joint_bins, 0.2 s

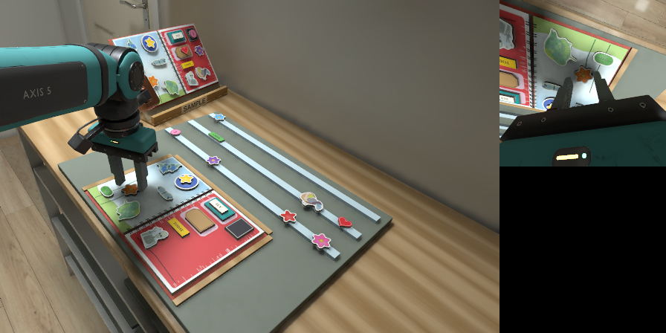R joints -29 3 101 -1 75 4, 608 303 52, 2 -1 -100, -43 90 -2, 40. Camera 345 -199 492, 64 50 -59, 66 -74 9

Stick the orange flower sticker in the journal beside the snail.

127 127 129 120 122 131 0
